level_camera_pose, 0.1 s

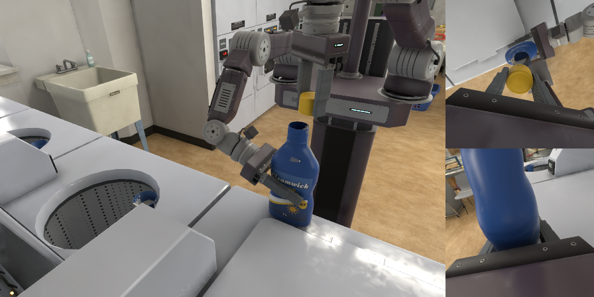R 171 435 523, 77 37 -51, -55 0 -83, 60. L 175 224 547, 0 100 0, -32 0 95, 49. Camera 512, -2 51 86, 100 4 0
R543609381577537449445500417060 L544556387500600500468500595049

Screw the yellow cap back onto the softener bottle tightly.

R543609381577537449445500417050 L539560385500600500468500595039
